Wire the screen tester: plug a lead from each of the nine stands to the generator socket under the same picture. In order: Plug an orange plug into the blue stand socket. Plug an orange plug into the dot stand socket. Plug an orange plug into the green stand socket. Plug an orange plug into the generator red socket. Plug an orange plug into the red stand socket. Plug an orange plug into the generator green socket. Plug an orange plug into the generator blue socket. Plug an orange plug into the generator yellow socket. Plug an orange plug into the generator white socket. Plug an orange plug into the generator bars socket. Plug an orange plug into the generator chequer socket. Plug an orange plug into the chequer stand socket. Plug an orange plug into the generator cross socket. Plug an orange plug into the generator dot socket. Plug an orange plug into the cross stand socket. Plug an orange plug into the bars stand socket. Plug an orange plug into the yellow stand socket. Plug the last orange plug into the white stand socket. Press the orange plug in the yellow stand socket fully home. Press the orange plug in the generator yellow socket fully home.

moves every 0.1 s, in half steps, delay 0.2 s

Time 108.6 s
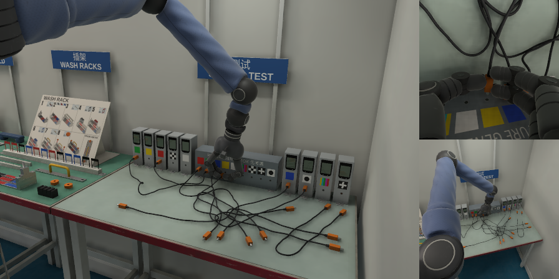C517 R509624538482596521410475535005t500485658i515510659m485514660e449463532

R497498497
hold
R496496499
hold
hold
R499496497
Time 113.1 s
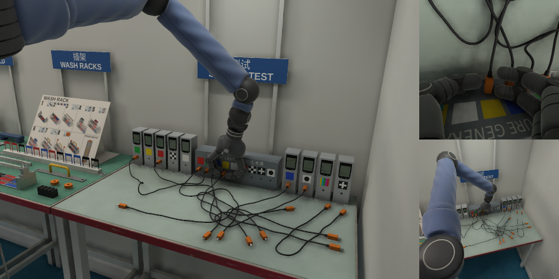C517 R511624542480596519409475534022t500477659i515522660m485521659e450464532

R496482488500498500500i500499500
R493470478500492500500m500501501
R491464467501474498500m500499500
R490464458501452498500
R487468448500436500500
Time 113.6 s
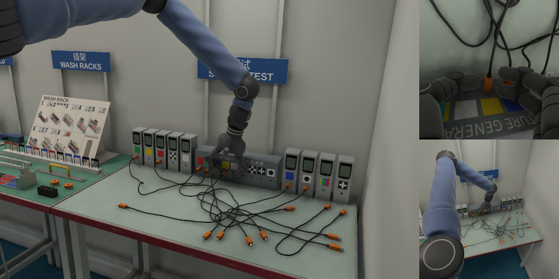C517 R510620539480596518408475529023t500477659i515522660m485523660e448461533

R488472438500428500500
R490474435500426500500m500499500
R488478434500426500500
R487482431498426499500e489514507
R487486431498426499500e487506506
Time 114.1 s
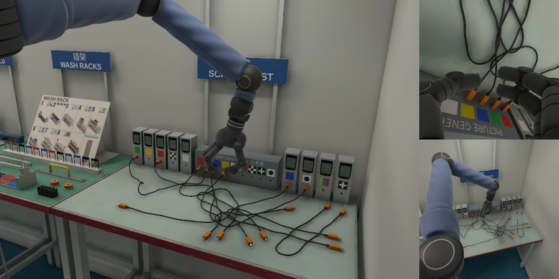C517 R507613524474597504408477469023t500477659i515521660m485522660e440467537

R487486429500426500500e474526514
R487490429500424500500
R487494429500424500500
R487496429498424499500
R488496428499426502500
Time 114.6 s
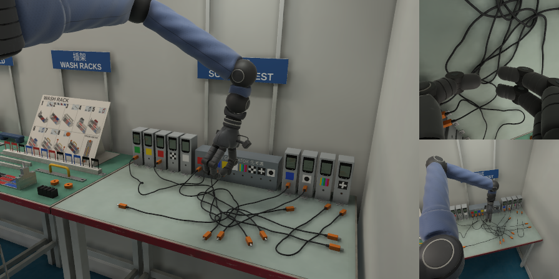C517 R504610505479597487450478416022t500477659i515521660m485522660e430474542

R487498429499426502500
R488502428500424500500
R487504429500424500500e453566513
R487506429499426502500e461564507
R490508428500426500500e464566504
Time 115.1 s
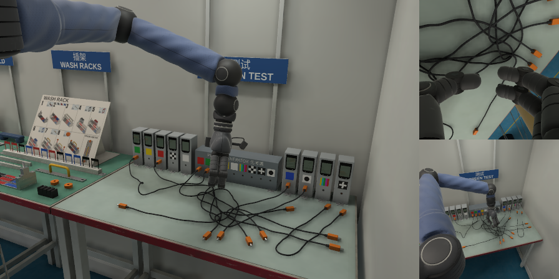C517 R502611485492597477516479404022t500477659i515521660m485522660e415491547

R488512428500426500500
R487514429502428501500
R487522429500440500500
R491526431500458500500
R493534438500478500500
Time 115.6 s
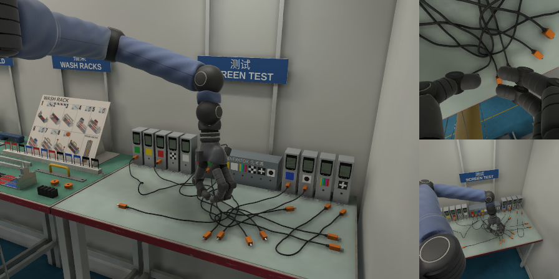C517 R500615466508597478573480435022t500477659i515521660m485522660e408508547

R495538449500492500500
R494536470
R495528485
R496514494
R498502495
